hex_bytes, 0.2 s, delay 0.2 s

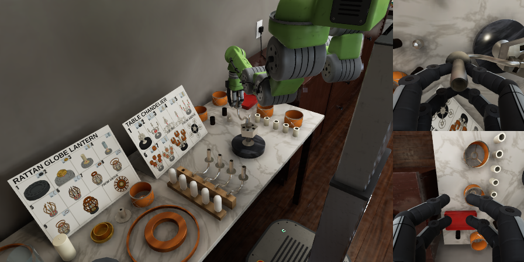R 452 595 1405, 0 100 0, -66 0 -75, 22, tips 18 -19 147, 18 19 147, -18 19 147, -18 -19 147. L 138 730 1228, -1 100 -1, 30 -1 -95, 13, tips 18 14 146, 18 -15 146, -18 -5 145, -18 5 145. Base. Camera 923, -5 58 81, 100 8 0

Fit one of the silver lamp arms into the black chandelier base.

800800800800800800D3680080080080080080080080080080080080080980785A8208077FFFFF800800800800800800800800800800800800800800800
